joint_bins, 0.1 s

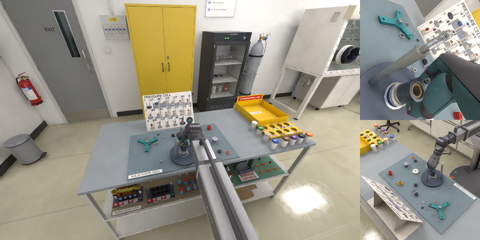R joints -14 95 93 8 -58 -30, 704 192 110, 11 -14 -98, 78 63 0, 23, tips 16 13 122, 16 70 123, 7 32 70, -8 28 65, -17 31 56. Torso joints 609. Base. Camera 42 176 757, 82 4 -57, 5 -100 0

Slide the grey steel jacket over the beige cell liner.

128 131 129 128 125 129 93 127 126 128 128 135 128 128 128 130 128 129 133 128 128 132 128 128 128 128
